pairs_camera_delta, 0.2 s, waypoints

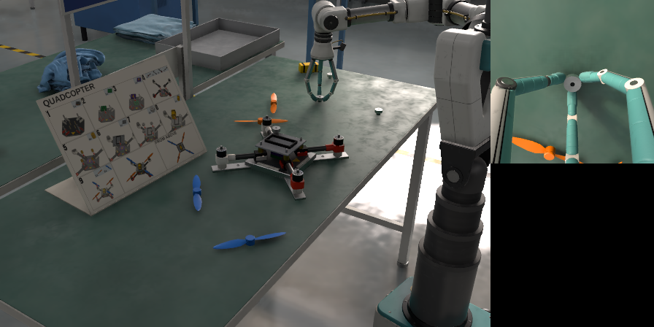R 260 -233 2058, 0 87 48, -7 48 -87, 21, tips 0 -17 200, 16 9 200, -14 8 200. Base. Camera 817, 0 -87 -49

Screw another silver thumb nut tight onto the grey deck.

position x=+0 y=+0 z=+0 grip=-16 thumb thumb_x=+0 thumb_y=+9 thumb_z=-3 index index_x=-12 index_y=-7 index_z=-5 middle middle_x=+12 middle_y=-7 middle_z=-5
